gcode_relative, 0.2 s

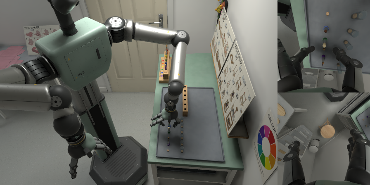R 488 -274 424, 0 0 -100, 0 100 0, 126, tips 0 -75 145, 23 74 147, 0 74 147, -23 74 147. L 443 219 88, -6 -4 -100, 79 61 -7, 47, tips 0 33 145, 23 -102 129, 0 -32 147, -23 -102 129. Base. Camera 932 -333 1114, -57 43 -70, 69 71 -12

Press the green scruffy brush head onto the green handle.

T2 G91 G1 X0.7 Y0.1 Z-17.8 A-0.2 B0.2 C0.0 S37.3
T2 M100 (thumb) 0.0 -3.7 0.0
T2 M100 (middle) 0.0 3.7 0.0
